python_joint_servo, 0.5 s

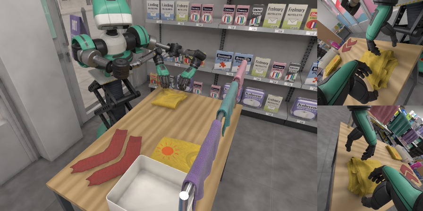R joints 91 -14 -91 92 46 -111 117, 387 184 75, 0 0 -100, 95 -32 0, 54, tips 15 12 124, 21 81 125, 4 81 125, -13 81 122, -27 83 110. L joints 61 57 -41 91 103 -90 -69, 501 254 77, -1 0 -100, 10 100 0, 51, tips 15 -14 124, 21 -80 125, 4 -80 125, -12 -80 121, -28 -82 109. Torso joints 171. Base. Camera 1228 -638 666, -62 56 -55, 68 74 -2
right.servo_j([1.588, -0.246, -1.591, 1.598, 0.806, -1.943, 2.045])
right.gripper.move(0.054)
right.move_thumb(0.015, 0.012, 0.124)
right.move_index(0.021, 0.081, 0.125)
right.move_middle(0.004, 0.081, 0.125)
right.move_ring(-0.013, 0.081, 0.122)
right.move_little(-0.027, 0.083, 0.110)
left.servo_j([1.058, 0.988, -0.720, 1.587, 1.803, -1.567, -1.210])
left.gripper.move(0.051)
left.move_thumb(0.015, -0.014, 0.124)
left.move_index(0.021, -0.080, 0.125)
left.move_middle(0.004, -0.080, 0.125)
left.move_ring(-0.012, -0.080, 0.121)
left.move_little(-0.028, -0.082, 0.109)
torso.move(0.171)
base.move(0.000, 0.000, 0.000)

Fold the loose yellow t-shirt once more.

right.servo_j([1.551, -0.250, -1.645, 1.582, 0.763, -1.910, 2.066])
right.move_thumb(0.015, 0.011, 0.124)
right.move_little(-0.027, 0.083, 0.109)
left.servo_j([1.006, 0.982, -0.722, 1.569, 1.794, -1.519, -1.253])
left.move_ring(-0.012, -0.081, 0.121)
